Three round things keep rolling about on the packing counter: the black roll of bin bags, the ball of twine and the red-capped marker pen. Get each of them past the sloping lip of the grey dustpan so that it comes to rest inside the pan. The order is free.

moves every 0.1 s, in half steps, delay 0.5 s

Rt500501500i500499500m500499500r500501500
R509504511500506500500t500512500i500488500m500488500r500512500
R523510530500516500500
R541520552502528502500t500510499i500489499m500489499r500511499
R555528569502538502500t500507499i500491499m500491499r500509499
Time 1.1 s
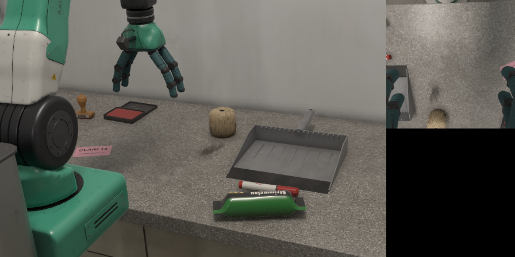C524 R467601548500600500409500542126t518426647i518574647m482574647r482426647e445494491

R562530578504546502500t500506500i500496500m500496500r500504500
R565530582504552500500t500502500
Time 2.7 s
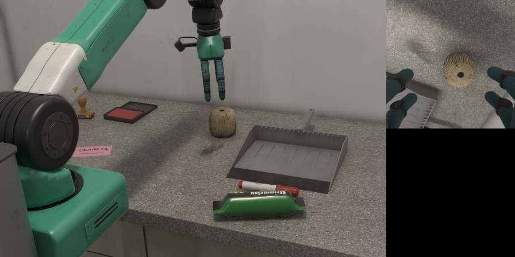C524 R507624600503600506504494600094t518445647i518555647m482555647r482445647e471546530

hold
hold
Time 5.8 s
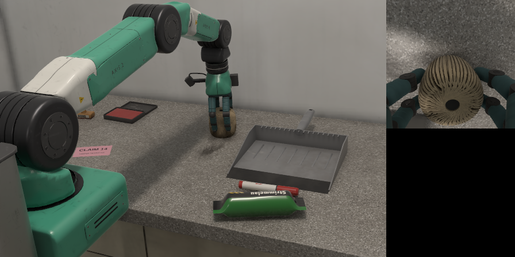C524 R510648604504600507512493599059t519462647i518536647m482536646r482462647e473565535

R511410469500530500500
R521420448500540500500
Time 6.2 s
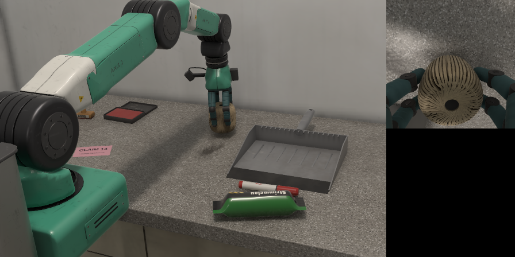C524 R510640604504600507514493599058t519462646i518536646m482536646r482462647e473560534

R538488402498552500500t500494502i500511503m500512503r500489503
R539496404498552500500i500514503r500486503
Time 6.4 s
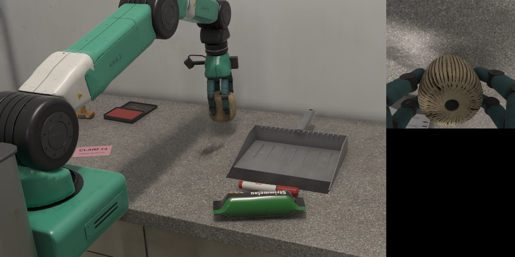C524 R511631601505600506522493597058t519462646i518536646m482536646r482462647e473553532

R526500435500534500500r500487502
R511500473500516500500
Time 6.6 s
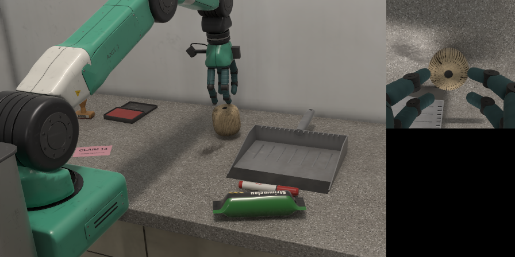C524 R513625595506600506537492593036t519472645i518523644m482522644r482477644e474543527

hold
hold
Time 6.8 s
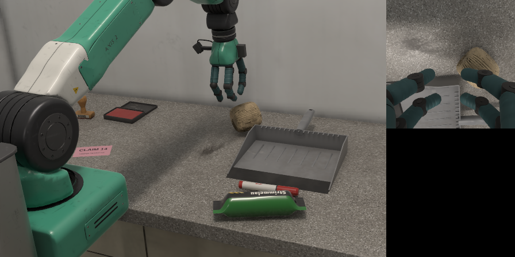C524 R517623585507600505553492585032t519474645i518522644m482521644r482478645e475535522

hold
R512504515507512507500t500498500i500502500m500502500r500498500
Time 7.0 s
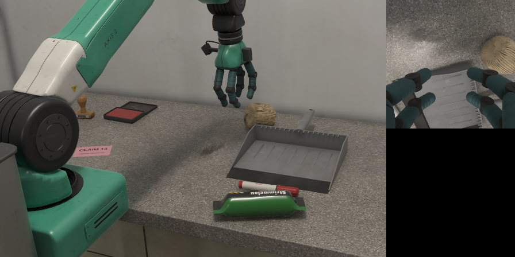C524 R521623577508600504565492576050t519466647i518533647m482532647r482467647e477530518

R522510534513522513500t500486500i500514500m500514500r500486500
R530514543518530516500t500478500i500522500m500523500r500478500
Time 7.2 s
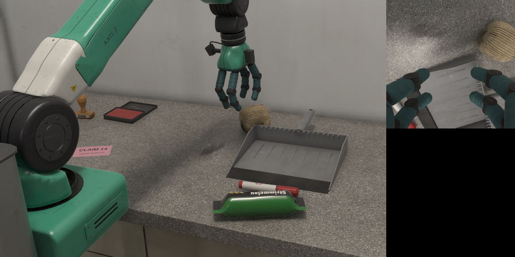C524 R521623577508600503566493575053t519466647i518534647m482534647r482466647e477530518

R528512541520530516500
R526510536520532516500
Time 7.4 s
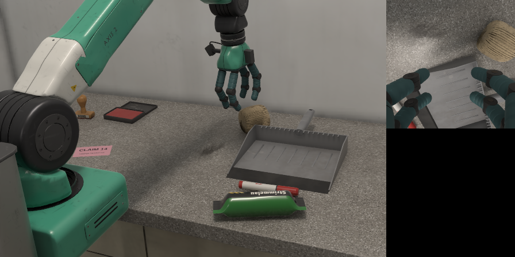C524 R521623577508600503566493575053t519466647i518534647m482534647r482465647e477530518

R526510536522532516500m500504499
R526514538523530514500
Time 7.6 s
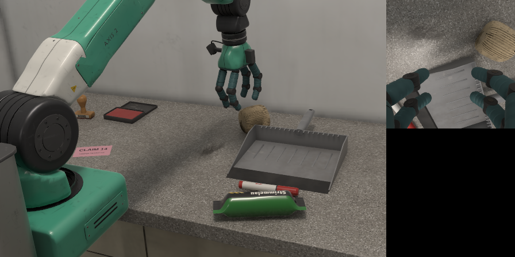C524 R522624580504600507571493570060t519462647i518538647m482537647r482462647e479534519

R526514538523530512500i500501500
R524516538523530510500
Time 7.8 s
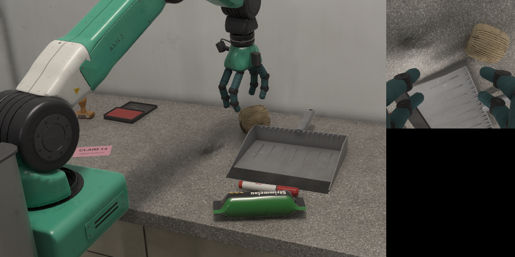C524 R525625584499599513578493562090t519446647i518553647m482553648r482447647e482538519

R522518534521526508500
R514512523515518505500
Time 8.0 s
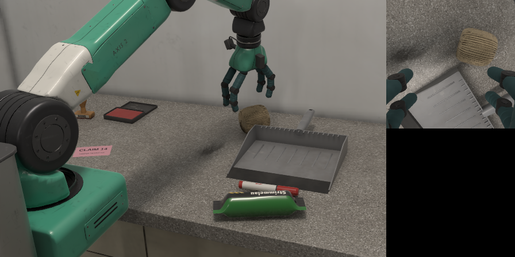C524 R527626588496598520585493552096t519444647i518556647m482557647r482444647e485542519

R507506509
hold
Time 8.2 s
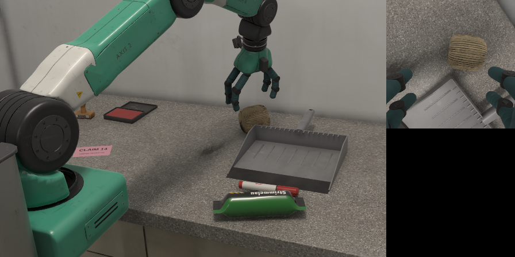C524 R530628592494596528590493542097t519444647i518556647m482557647r482443647e487545519

hold
R499520508
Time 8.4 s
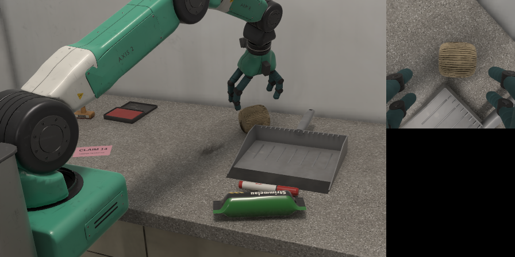C524 R532629595494594534593494535097t519444647i518557647m482557647r482443647e488546519

R498542516
R494560525
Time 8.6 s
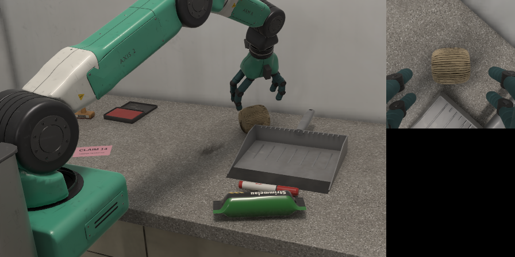C524 R533630597494592538595494530097t519444647i518557647m482557647r482443647e489548519

R497562526
R496556522500498498500
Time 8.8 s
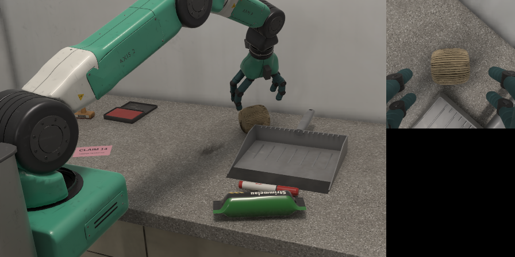C524 R533630597495592538595493530097t519444647i518557647m482557647r482443647e489548519

R496548519
R498538516
